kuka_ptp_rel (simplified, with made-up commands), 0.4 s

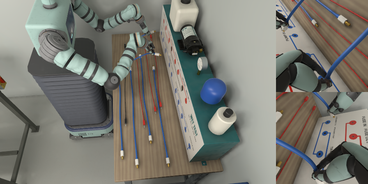R joints 53 25 -48 96 49 -77 13, 551 -14 141, 47 -23 -85, 44 90 0, 0, tips 12 32 105, 13 49 107, 5 38 53. L joints 31 11 -4 102 51 -108 -38, 549 202 130, 49 44 -75, -30 90 32, 0, tips 13 -31 104, 13 -49 105, 5 -38 53. Torso joints 294. Base. Camera 372 -913 1011, 5 57 -82, 100 -9 0

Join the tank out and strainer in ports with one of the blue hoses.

R: PTP_REL {A1 2.04, A2 -1.59, A3 -1.52, A4 -2.69, A5 2.46, A6 3.67, A7 -5.82}
L: PTP_REL {A1 -0.02, A2 1.85, A3 2.60, A4 -0.21, A5 6.28, A6 -1.38, A7 -2.81}
SET_base({forward 0.1, left 0.3, turn_left 0.02})
